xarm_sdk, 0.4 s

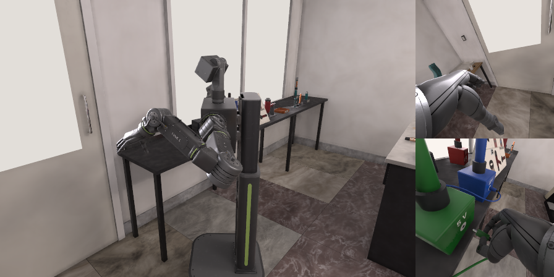R -57 -683 32, 45 -16 -88, -62 -77 -18, 2, tips 15 29 90, 16 48 91, 6 38 53, -9 36 47, -18 35 43. L 378 349 351, 17 -30 -94, -98 -12 -14, 81, tips 13 10 103, 18 -89 104, 3 -90 105, -11 -90 102, -24 -88 86. Base. Camera 42 1290 743, 4 -94 -34, -100 -4 -1
right.set_servo_cartesian([-56.6, -682.8, 32.4, -168.6, -26.5, -44.0])
right.set_gripper_position(17)
right.move_thumb(14.7, 29.2, 89.7)
right.move_index(15.6, 48.4, 91.3)
right.move_middle(5.6, 38.4, 52.5)
right.move_ring(-8.7, 35.6, 46.7)
right.move_little(-18.4, 34.7, 42.5)
left.set_servo_cartesian([378.4, 349.5, 351.1, -171.5, -18.6, -85.9])
left.set_gripper_position(850)
left.move_thumb(12.7, 10.3, 103.3)
left.move_index(17.7, -89.0, 104.3)
left.move_middle(3.3, -89.5, 105.2)
left.move_ring(-10.5, -90.1, 102.1)
left.move_little(-23.7, -87.9, 85.7)
base.move(0.0, 0.0, 0.0)

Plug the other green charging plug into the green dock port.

right.set_servo_cartesian([-47.5, -688.7, 32.5, -169.0, -21.5, -42.5])
right.set_gripper_position(0)
right.move_thumb(18.2, 47.3, 78.7)
right.move_index(19.4, 30.5, 77.3)
right.move_ring(-8.9, 34.9, 47.3)
right.move_little(-18.1, 34.7, 42.5)
left.set_servo_cartesian([378.5, 349.6, 351.0, -171.4, -18.6, -85.9])
